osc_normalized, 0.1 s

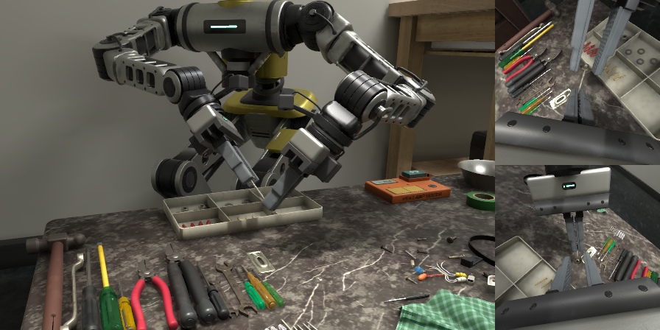R 496 254 526, 23 72 -66, 90 9 42, 23. L 507 303 496, 29 -54 -79, -94 0 -34, 2. Camera 1112 553 739, -87 -42 -27, -44 90 0

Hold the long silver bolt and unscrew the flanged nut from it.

[0.000, 0.000, 0.000, 0.040, 0.125, -0.117, 0.58, 0.000, 0.000, 0.000, 0.000, 0.000, 0.000, 1.00]
